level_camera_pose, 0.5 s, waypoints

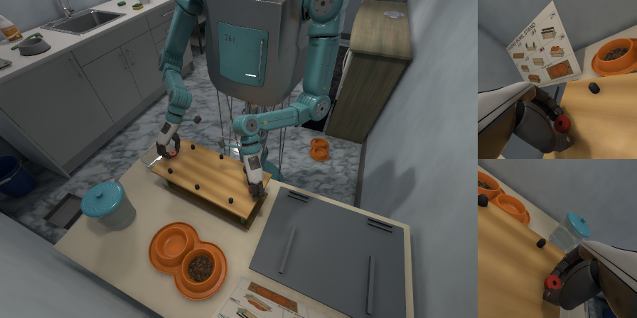R -286 644 590, 0 100 0, -69 0 -72, 19, tips 15 28 125, 19 64 125, 3 61 125. L 28 642 415, 0 100 0, -32 0 95, 35, tips 15 -22 125, 21 -72 125, 4 -72 125. Base. Camera 787, -2 76 65, 100 3 0
R429661397500600500431500428019t500500500i500500500m500500500 L507661354500600500468500595035t500500500i500500500m500500500 B500500500

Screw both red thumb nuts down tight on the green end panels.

R429661398500600500409500459004t510531488i500479491m501490495 L507661353500600500480500598009t500495499i500510500m500510500
